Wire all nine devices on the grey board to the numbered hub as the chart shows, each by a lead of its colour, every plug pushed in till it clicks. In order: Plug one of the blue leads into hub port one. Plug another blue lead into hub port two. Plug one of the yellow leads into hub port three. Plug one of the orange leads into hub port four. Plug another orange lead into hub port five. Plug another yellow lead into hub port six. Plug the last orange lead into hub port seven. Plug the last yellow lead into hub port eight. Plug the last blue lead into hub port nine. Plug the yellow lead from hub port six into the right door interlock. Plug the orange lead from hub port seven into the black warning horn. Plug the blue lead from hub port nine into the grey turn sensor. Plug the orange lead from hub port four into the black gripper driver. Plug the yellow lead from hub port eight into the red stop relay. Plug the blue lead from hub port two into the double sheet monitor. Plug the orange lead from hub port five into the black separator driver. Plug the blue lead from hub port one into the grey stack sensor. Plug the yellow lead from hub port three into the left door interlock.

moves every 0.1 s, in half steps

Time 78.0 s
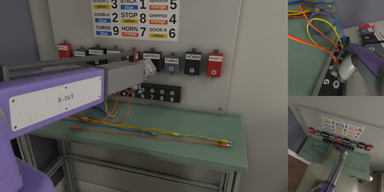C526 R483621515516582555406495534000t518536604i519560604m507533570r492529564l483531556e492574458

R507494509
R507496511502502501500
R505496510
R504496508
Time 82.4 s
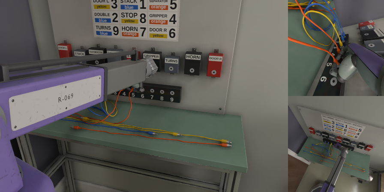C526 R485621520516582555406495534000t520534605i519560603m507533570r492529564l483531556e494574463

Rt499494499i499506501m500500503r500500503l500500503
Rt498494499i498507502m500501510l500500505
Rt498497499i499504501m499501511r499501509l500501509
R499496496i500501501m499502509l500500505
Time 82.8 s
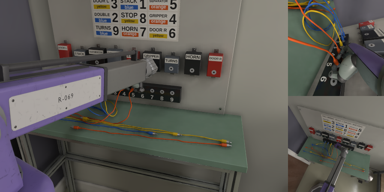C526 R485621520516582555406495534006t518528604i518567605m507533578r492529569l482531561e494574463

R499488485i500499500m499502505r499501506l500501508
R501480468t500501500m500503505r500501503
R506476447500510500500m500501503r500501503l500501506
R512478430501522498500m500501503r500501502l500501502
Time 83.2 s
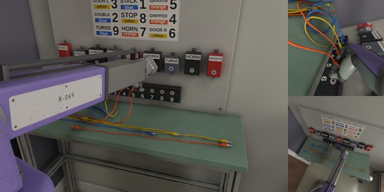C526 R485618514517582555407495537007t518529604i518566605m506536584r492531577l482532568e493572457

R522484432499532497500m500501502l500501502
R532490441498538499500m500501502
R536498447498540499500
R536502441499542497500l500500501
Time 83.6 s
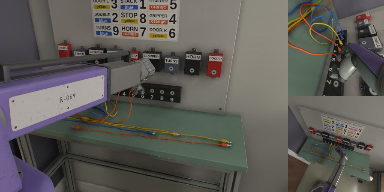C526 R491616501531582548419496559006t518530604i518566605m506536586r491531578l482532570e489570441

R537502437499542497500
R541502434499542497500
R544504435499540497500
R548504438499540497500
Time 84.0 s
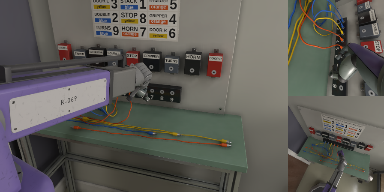C526 R500617488544582536440497580006t518530604i518566605m506536587r491531578l482532570e486570428

R549502441499542497500
R551502442499542497500
R554500445499540496500
R557500448499542496500
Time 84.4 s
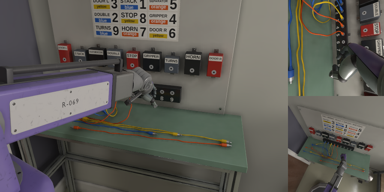C526 R511618476554581521465498594007t518530604i518566605m506536587r491531578l482532570e484570419

R558500451499542497500
R560502451499542497500
R560510451497542497500
R557518454497542497500
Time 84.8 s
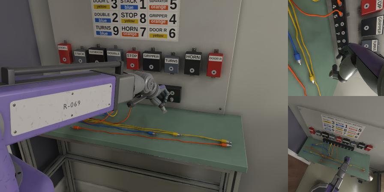C526 R523619465559581504494499600007t518530604i518566605m506536587r491531578l482532570e486571415

R553532459499542497500
R544544465499540497500
R532552475499536497500
R521552484497530497500
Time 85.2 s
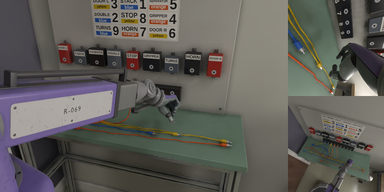C526 R532627458558581488522499598007t518530604i518566605m506536587r491531578l482532570e487578415

R510546491497518497500
R504540495
R501524496500502500500
hold
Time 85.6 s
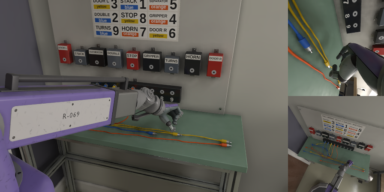C526 R533635456558580482529500596007t518530604i518566605m506536587r491531578l482532570e487585417

hold
hold
hold
R500512494488500504500
R498524487478502507500
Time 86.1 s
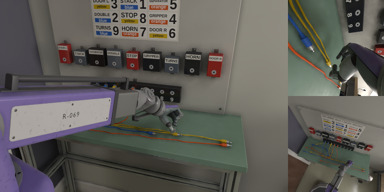C526 R533637455556580478530506595007t518530604i518566605m506536587r491531578l482532570e487585418

R498528487478502507500
R500524489488502504500
R499516491
R500506489
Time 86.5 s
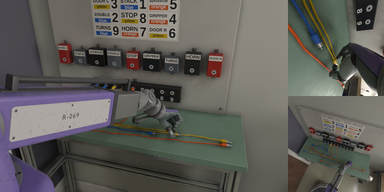C526 R533642453554579471531514594007t518530604i518566605m506536587r491531578l482532570e488588421

R498502489
R498502489
R497506490
R499506496
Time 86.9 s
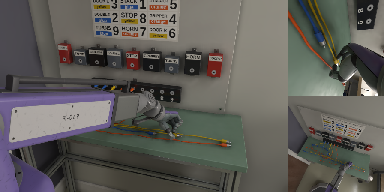C526 R532643451554579471531514594006t518530604i518566605m506536587r491531578l482532570e488588419

R501504503
R505500510
R506498513
R506498513
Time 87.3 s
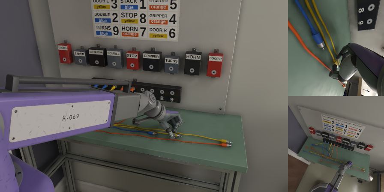C526 R533643454554579471531514594006t518530604i518566605m506536587r491531578l482532570e488589421

R504502508505500498500
R501506503511500498500
R499506497514500497500
R499508497514500497500i500501501
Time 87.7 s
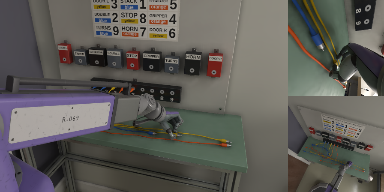C526 R534644455556580477531506595006t518530604i518565604m506536587r491531578l482532570e488591420

hold
R498506499503498499500
hold
hold
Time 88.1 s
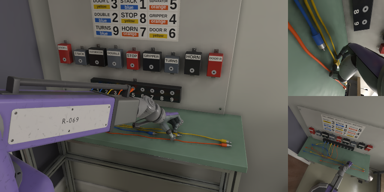C526 R534644455557580480530503595006t518530604i518565604m506536587r491531578l482532570e488592418

Ri500502502
R498504499
R497498497
R498494495
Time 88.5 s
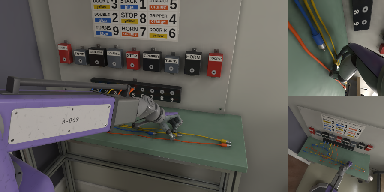C526 R533644454556580479530503595007t518530604i518566606m506536587r491531578l482532570e487591418

R498494495498498499500
hold
Ri500499499
hold
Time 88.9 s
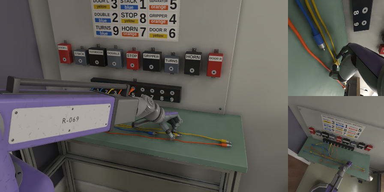C526 R533643454557580479530504595007t518530604i518567606m506536587r491531578l482532570e487591417

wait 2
Rt500503500i500496500
Rt500505499i501495499
Rt500504500i501495499
Rt500503500i501495499
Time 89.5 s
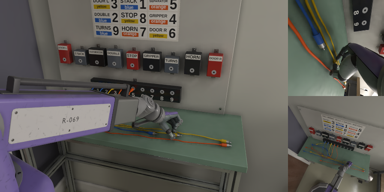C526 R533643454557580479530504595001t518533604i519562605m506536587r491531578l482532570e487591417

Ri500495499
Rt500502500i500495499
Rt500499499i500499499
Rt500502497i500498498m500499497r500499497l501500498
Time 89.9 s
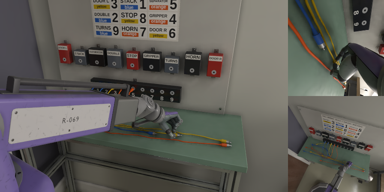C526 R533643454557580479530504595000t518534605i519558604m506536587r491531578l482532570e487591417

Rt501503497i501497498m500498496r500499496l502499496
Rt501505498i501496498m500498496r500499496
Ri501495498m500498496r500499496l502499496
Rt500504498m500498496r500499496l501499496
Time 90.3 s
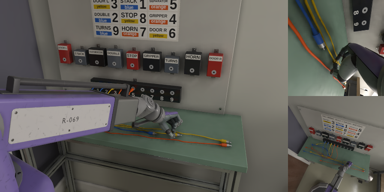C526 R533643454557580479530504595000t518535604i519558603m506534582r492530574l483531566e487591417

Rm500499496r500499496l501499496
Rm500499496r500499496l501499496
Rm500499496r500499496l501500497
R502498501m500499496r500499496
R504486512500496500500m500499496r500499496l500501498
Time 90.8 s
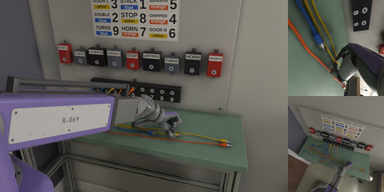C526 R533643454557580479530504595000t518536604i519558603m507533576r492529569l484530560e487591417

R506476524502492501500m500499496r500500496
R510474542503482499500
R515482554504476499500m500500497r500500497l500500499
R514498556504474499500
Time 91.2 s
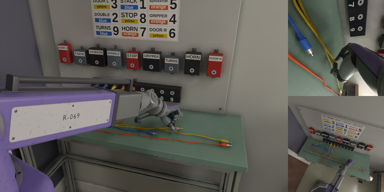C526 R535639462559580487519502598000t518536604i519557603m507532572r492528566l483531557e491588421

R513508547504476499500
R507518528503482499500t500504497i501495497m500501498r500501497
R504522508
R501514498502498501500
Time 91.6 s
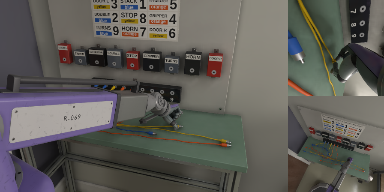C526 R537642470560579495507501600000t518537604i519557604m507533570r492529564l483531557e495591424

hold
hold
R501498498
hold
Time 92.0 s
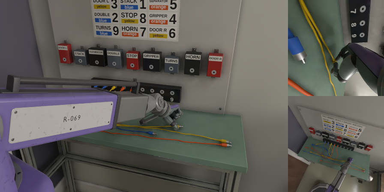C526 R537642469560580496507500600000t518537603i519558604m507533570r492529564l483531556e495591424

hold
R501500498
Rt500503498i501495498
Rt500501499i500498499r500500499
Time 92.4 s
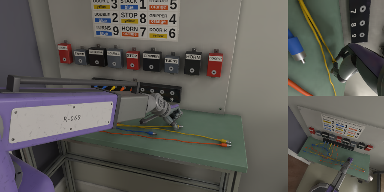C526 R537642470560580496507500600000t518537603i519558604m507533570r492529564l483531556e495591424

Rt500499500i500501500r500500501
Rr499500500
Rr500500499
Rt500498500i500502500r500500499
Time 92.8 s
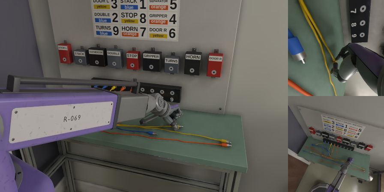C526 R537642470560580496507500600000t518536603i519559603m507533570r492529565l483531557e495591424

Rt500497500i499503501
Rt500494501i499507502m500500504r500500502l500500502
Ri499508502m500501508r499501507l500500505
Ri499504501m500500509r499501506l500501510
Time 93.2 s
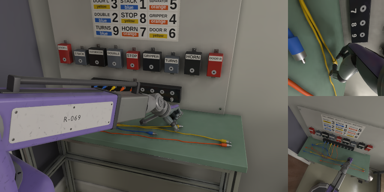C526 R537643469560580496507500600004t518531604i518566605m507533575r492529569l483530560e495591424

Rm500502511l500501507
R501506498m500503508r500501503
R499516497m500501503r500501503l500501502
R499514497t499500500m500501503r500501503l500501502
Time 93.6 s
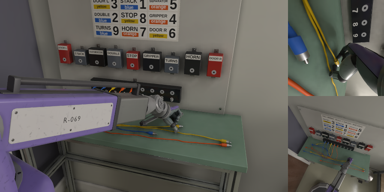C526 R537644469560580496507500600006t518530604i518566605m507535583r492531574l482532565e495593424

Rm499501503r500501503l500501502
Rr500501503l500501502
Rt500499500l500500505
Ri500499500m500501501l500500504
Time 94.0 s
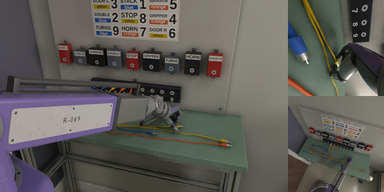C526 R537644469560580496507500600006t517530604i518566605m506536586r492532577l482532569e495593424

hold
Rt500499500
hold
hold
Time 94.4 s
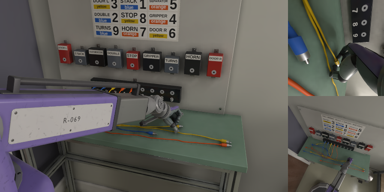C526 R537644469560580496507500600007t517530604i518566605m506536587r492532578l482532570e495593424

hold
hold
hold
Rt500501500i500498500
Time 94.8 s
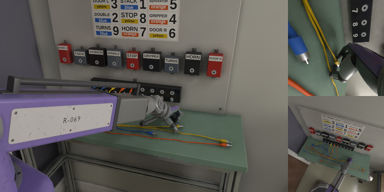C526 R537644469560580496507500600007t517530604i518566605m506536587r492532578l482532570e495593424

Rt500504500i501495500
hold
Rt500504500
Ri501495499
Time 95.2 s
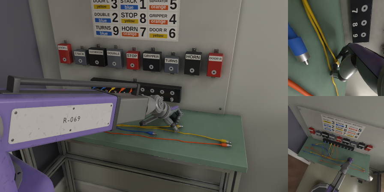C526 R537644470560580496507500600002t517533604i518565605m506536587r492532578l482532570e495593424

Rt500502500i501495499
Rt500502500i501495499
R501506496t500502500i501495499
Rt500502500
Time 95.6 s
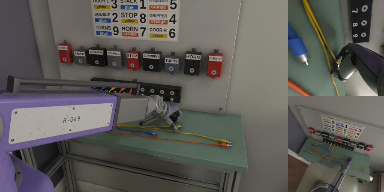C526 R537644470560580496507500600000t517536604i518563605m506536587r492532578l482532570e495593424

Ri501495499
Rt500498500i500499500
Rt501502498i501496498m500499498r500499498l500500499
Rt501506496i501492496m500498496r500499496l501499497
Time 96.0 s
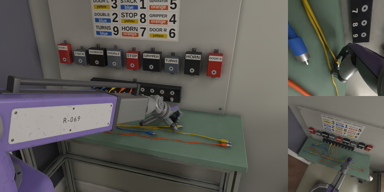C526 R537644470560580496507500600000t517536603i518562604m506536586r492532577l482532570e495593424

Rt501510494i502489494m500498496l502499496
Rm500498496r500499496l502500496
Rt501508496m500498496r500499496l502500496
Ri502491496m500498496r500499496l501499496
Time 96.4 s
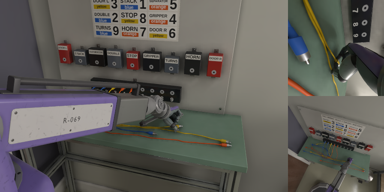C526 R537644469560580496507500600000t517537603i519560603m506533581r492530573l483531564e495593424

Rt502509496m500499496r500499496l501499496
Rm501499496r500499496l500499496
Ri501490496m501499496r500499496
R499496497500498500500m500499496r500499496l500500498
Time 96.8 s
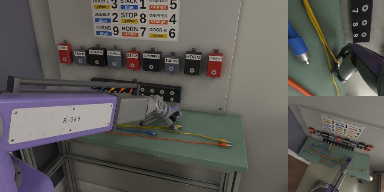C526 R537644469560580496507500600000t517537603i519560603m507532576r492529569l483530560e495593424

R499476497500496500500t501509495m500499496r500499496l501501498
R497452497500490500500
R492430497500478500500t500507496i501493497m500500497r500500496l500501498
R487420495499468502500t501506497i501495497
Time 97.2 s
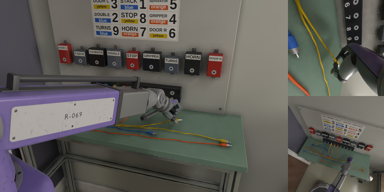C526 R535634469560580502496500600000t517537604i519560604m507531572r492528565l483531557e496586422

R481414493501464503500t501507496i501493496m500501498
R477414494501462503500t501508496m500501498
R471414498501462503500t501509495i502491495l501500501
R463420504501462503500t501510494i502490494
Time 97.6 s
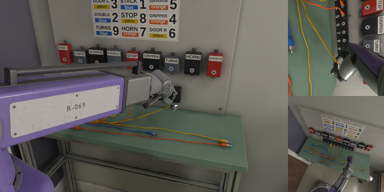C526 R530617469556581518470500595000t517537604i519560604m507532570r492529564l483531556e498571416

R452430510503462503500
R440442519503462503500i502491495
R430458528501462503500
R427476538501462503500
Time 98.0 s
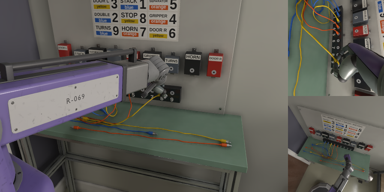C526 R517606475549581533446499584000t517537603i520560604m507532570r492529564l483531556e496561416

R424490545501462504500
R426500548501460504500
R427508550501460503500
R434518555501462503500
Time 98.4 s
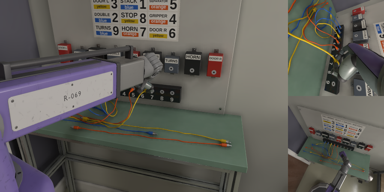C526 R501607485537582545425498566000t517537603i520560604m507532570r492529564l483531556e493561424

R448532558501462504500
R463542563501462504500
R480544567501462504500
R493540568501466503500
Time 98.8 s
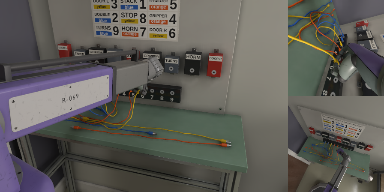C526 R494615499522582553410496544000t517537603i520560604m507532570r492529564l483531556e496568440

R501534562501472503500
R503524550501480503500
R505516538
R504508525
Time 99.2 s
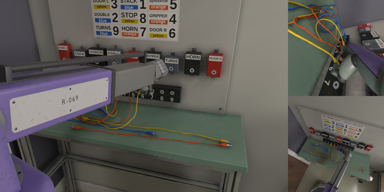C526 R495621510515582555406495533000t517537603i520560604m507532570r492529564l483531556e502574453

Rt502507497i501493497
R500498500t502504498i500496498r499500498
hold
Rt501504498
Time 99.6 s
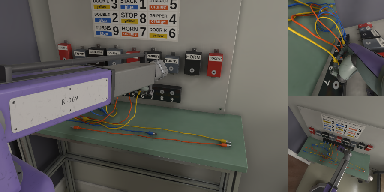C526 R495621511515582555406495533000t518536604i519560604m507532570r492528564l483531556e502574455

hold
hold
R504498501503502499500t500505497m500500501r500501499
R507498505t500507496i501494496
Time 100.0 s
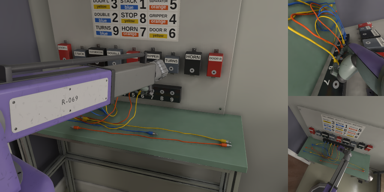C526 R495621511516582556406495534000t518536604i519560604m507532570r492529564l483531556e502574455

R507496505503504499500i501493496
R506496506503504499500t501508497
R506496508m500500499
R506498508
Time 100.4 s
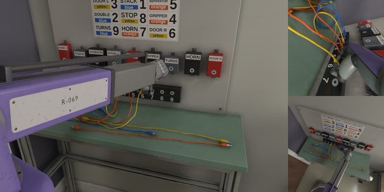C526 R496621513517581556407495536000t518536604i519560604m507532570r492529564l483531556e503575456

R504498508
R502498507
R502498505t501508495i502492496
Rt501510494i502491495
